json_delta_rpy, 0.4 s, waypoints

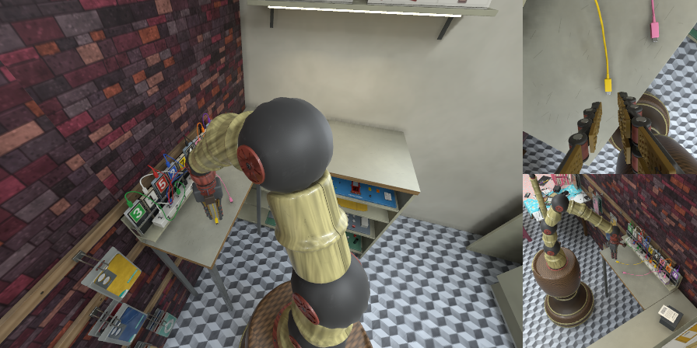R 513 48 85, 1 0 -100, -28 -96 0, 22. Base. Camera 41 147 766, 58 -39 -71, -56 -83 0

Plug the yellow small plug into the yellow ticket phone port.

{"arm": {"position": {"x": 31.9, "y": -8.0, "z": -57.0}, "rotation": {"roll": 0.0, "pitch": -0.1, "yaw": -0.5}, "grip": 0.15}, "base": {"forward": -0.1, "left": 0.0, "turn_left": 0.0}}
